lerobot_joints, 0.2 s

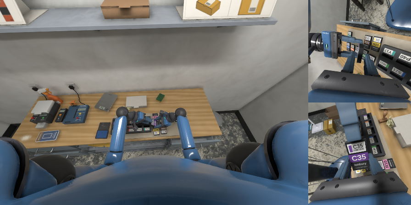R joints -4 -6 103 45 -92 97, 395 -37 178, 0 71 -70, 100 0 0, 51. L joints -7 -5 111 45 -96 16, 396 17 224, 0 -70 -71, 1 71 -70, 29. Torso joints 835. Base. Camera 100 -4 947, 54 -3 -84, -6 -100 0
{"right_j1.pos": -3.6, "right_j2.pos": -6.4, "right_j3.pos": 103.2, "right_j4.pos": 45.3, "right_j5.pos": -92.4, "right_j6.pos": 97.4, "right_grip.pos": 55, "left_j1.pos": -7.5, "left_j2.pos": -5.2, "left_j3.pos": 110.6, "left_j4.pos": 44.6, "left_j5.pos": -96.0, "left_j6.pos": 15.7, "left_grip.pos": 31, "t1.pos": 835.0, "forward.pos": 0.0, "left.pos": 0.0, "turn_left.pos": 0.0}

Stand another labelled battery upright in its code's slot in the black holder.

{"right_j1.pos": -3.5, "right_j2.pos": -6.4, "right_j3.pos": 103.2, "right_j4.pos": 45.3, "right_j5.pos": -92.4, "right_j6.pos": 97.4, "right_grip.pos": 51, "left_j1.pos": -10.6, "left_j2.pos": -5.3, "left_j3.pos": 107.5, "left_j4.pos": 43.8, "left_j5.pos": -91.5, "left_j6.pos": 15.8, "left_grip.pos": 31, "t1.pos": 835.0, "forward.pos": 0.1, "left.pos": -0.1, "turn_left.pos": 0.0}
